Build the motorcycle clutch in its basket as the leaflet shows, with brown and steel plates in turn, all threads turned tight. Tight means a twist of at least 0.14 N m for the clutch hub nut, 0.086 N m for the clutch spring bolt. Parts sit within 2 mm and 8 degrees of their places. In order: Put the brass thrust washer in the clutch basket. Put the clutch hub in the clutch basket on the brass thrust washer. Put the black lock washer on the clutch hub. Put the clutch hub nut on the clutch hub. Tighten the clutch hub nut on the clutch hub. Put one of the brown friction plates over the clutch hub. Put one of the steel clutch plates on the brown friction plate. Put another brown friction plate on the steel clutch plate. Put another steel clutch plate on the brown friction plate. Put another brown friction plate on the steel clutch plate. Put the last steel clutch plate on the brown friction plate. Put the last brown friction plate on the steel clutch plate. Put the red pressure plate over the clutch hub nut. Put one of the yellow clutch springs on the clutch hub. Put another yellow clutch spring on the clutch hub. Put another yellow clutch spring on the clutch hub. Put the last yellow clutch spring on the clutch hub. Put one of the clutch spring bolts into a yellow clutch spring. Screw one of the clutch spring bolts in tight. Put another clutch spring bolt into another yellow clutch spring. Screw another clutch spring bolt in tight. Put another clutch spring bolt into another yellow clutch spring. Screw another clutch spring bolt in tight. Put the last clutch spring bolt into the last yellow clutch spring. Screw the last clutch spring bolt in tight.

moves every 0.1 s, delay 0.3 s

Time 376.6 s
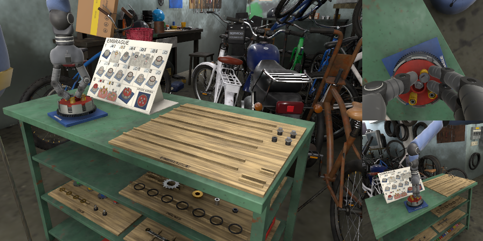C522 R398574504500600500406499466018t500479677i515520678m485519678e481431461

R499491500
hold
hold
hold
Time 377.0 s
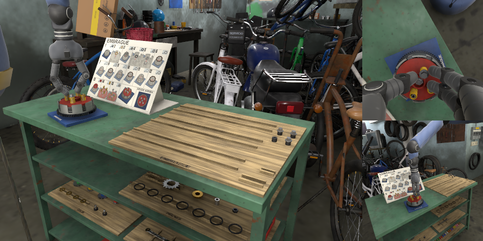C522 R398569504500600500406499466018t500479677i515520678m485519678e482428460

R508495496t500493500i500506500m500507500
R519492492501499499500e517491494
R533492489501496500500e528488490
R542494485500492500500
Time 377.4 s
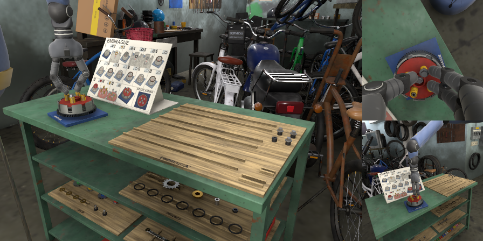C522 R398568504500600499406499466018t500479677i515520678m485520678e482427460

R552496483499490500500
R557498481499489500500e546491480
R560500480500488500500e547490477
R560500480500488499500e545490476
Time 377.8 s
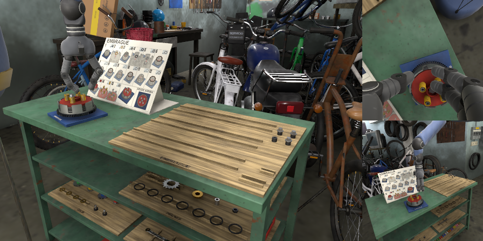C522 R413565499500600501409500459031t500472677i515526678m485526678e493422456

R560500480500488499500e545492474
R560501480499488500500e545494472
R561502480499488500500e544495470
R561502480500488499500e542497469
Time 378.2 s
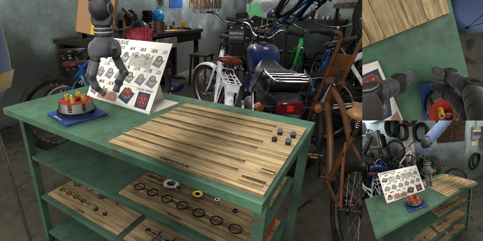C522 R439566491500600501417500444031t500472677i515526678m485526678e513417446

R561502480500488499500e541497467
R560501480500488499500e540497465
R560502480500488499500e537497465
R560502480499488499500e535497464
